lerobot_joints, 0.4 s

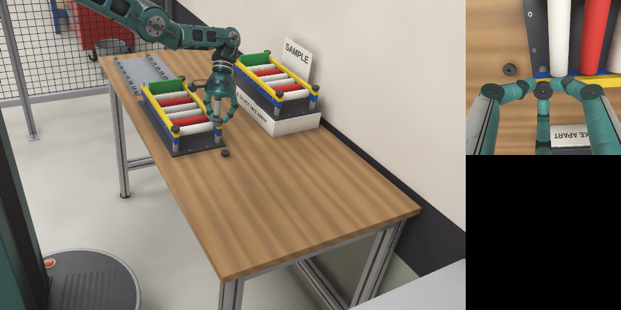R joints -25 49 29 -30 -106 -49, 539 155 89, 0 0 -100, 30 95 -1, 23, tips 0 -20 153, 17 10 153, -17 10 152. Torso joints 773. Base. Camera 346 -976 756, 18 80 -57, 98 -17 7
{"j1.pos": -24.9, "j2.pos": 49.1, "j3.pos": 29.4, "j4.pos": -29.7, "j5.pos": -106.1, "j6.pos": -48.8, "grip.pos": 16, "thumb_x.pos": 0.0, "thumb_y.pos": -19.9, "thumb_z.pos": 152.8, "index_x.pos": 16.9, "index_y.pos": 9.8, "index_z.pos": 152.9, "middle_x.pos": -17.4, "middle_y.pos": 10.1, "middle_z.pos": 152.1, "t1.pos": 772.8, "forward.pos": 0.0, "left.pos": 0.0, "turn_left.pos": 0.0}

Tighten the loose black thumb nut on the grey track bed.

{"j1.pos": -24.5, "j2.pos": 48.6, "j3.pos": 32.0, "j4.pos": -30.1, "j5.pos": -104.0, "j6.pos": -51.9, "grip.pos": 22, "thumb_x.pos": 0.0, "thumb_y.pos": -25.6, "thumb_z.pos": 151.8, "index_x.pos": 23.3, "index_y.pos": 13.6, "index_z.pos": 152.7, "middle_x.pos": -23.2, "middle_y.pos": 13.5, "middle_z.pos": 151.9, "t1.pos": 772.9, "forward.pos": 0.0, "left.pos": 0.0, "turn_left.pos": 0.0}
